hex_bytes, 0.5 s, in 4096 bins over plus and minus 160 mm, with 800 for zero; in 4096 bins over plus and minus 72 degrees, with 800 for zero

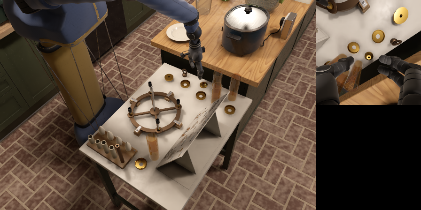R 150 1110 1179, 10 99 2, -21 0 98, 66, tips 0 -52 177, 15 36 164, -15 36 164. Base. Camera 1255, -5 77 64, 100 7 0

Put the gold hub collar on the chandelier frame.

67F810C707DD7D4716BE48008CF78580077279B80077279B800800800
